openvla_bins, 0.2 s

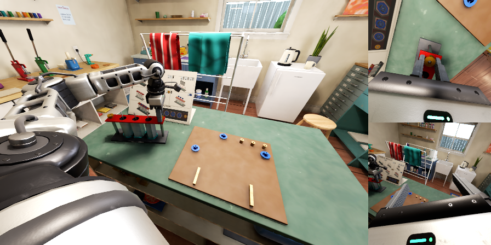R 354 -40 62, -1 -55 83, 91 -34 -22, 110. L -109 -25 572, 0 79 61, 0 61 -79, 26. Base. Head 41 38. Camera 464, 0 -79 -61

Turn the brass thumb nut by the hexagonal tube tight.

128 128 128 128 128 128 255 128 128 128 128 195 179 0 128 128 128 128 128
